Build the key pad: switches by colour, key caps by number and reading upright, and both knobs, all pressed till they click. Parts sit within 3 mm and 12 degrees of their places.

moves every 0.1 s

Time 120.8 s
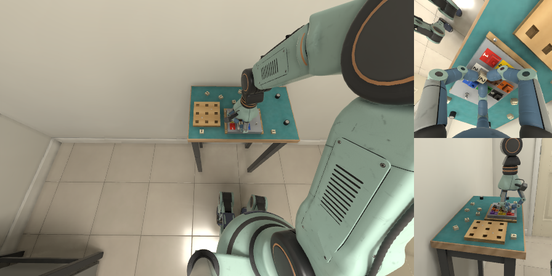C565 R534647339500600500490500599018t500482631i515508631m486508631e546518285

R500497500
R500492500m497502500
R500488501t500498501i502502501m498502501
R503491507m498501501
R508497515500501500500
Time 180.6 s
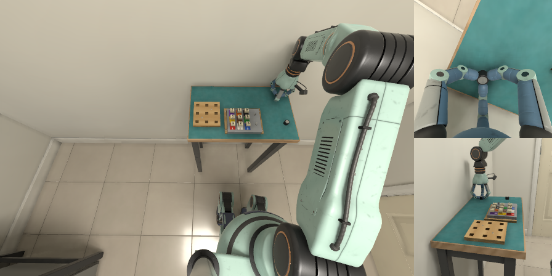C565 R584653383500600500400500495018t500482633i514508634m485508633e568548311

R500501500t500501499i497498498m503498498
Rt500504496i493496494m507496494
Rt500507494i489494491m511494491
Rt500508494i489494491
Rt500508495
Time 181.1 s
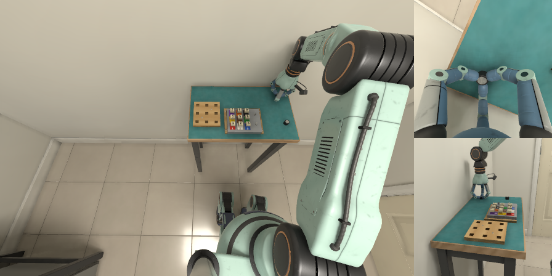C565 R585654383500600500400500496016t500483631i513507632m486508632e568548311

R500496500t500507496i490494493
R500489500
R497479497
R491468492
R481470483
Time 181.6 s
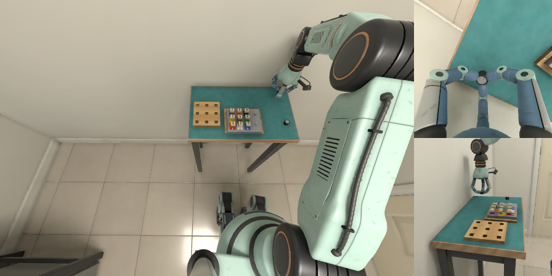C565 R582643380500600500400500496016t500483632i514507632m487508632e566542307

R469484472
R461497465
R457500462
R456500462
R458499462
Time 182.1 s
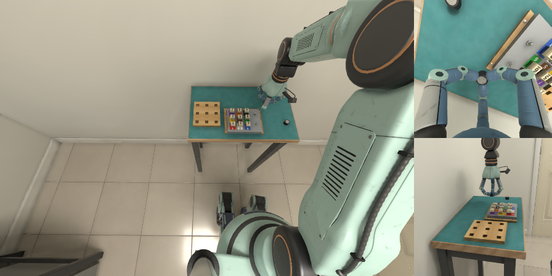C565 R563641363500600501400500496016t500483632i514507632m487508632e557526295

R465502468
R476508479
R488510489499500500500
R496507496
R499503500
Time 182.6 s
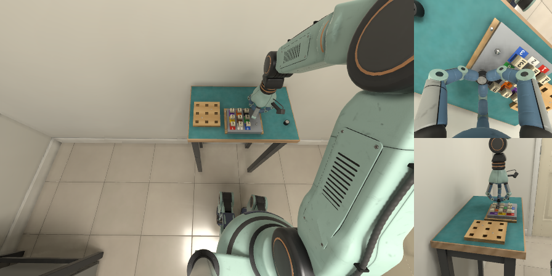C565 R552645352500600500400500496016t500483632i514507632m487508632e553522291

hold
hold
hold
hold
hold
R500500500500500496500
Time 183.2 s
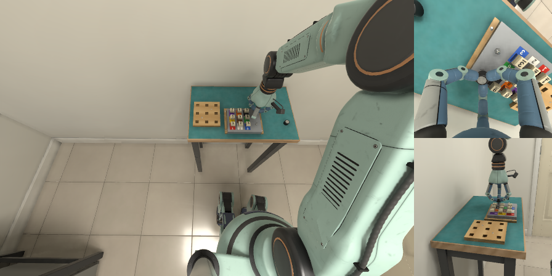C565 R552645353501600500400501496016t500483632i514507632m487508632e553522291

R500500500500500492500
R499500500500500493500
R500501500500500495500
R500502499i489495493m509493493
R500503499
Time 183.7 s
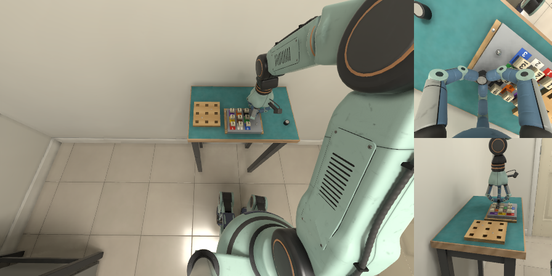C565 R552645352510600500401510495016t500483632i513507632m486507632e550522291

R500504500
R500506500t500505497i493497496m507496496
R500507500
R500508500
R500508500
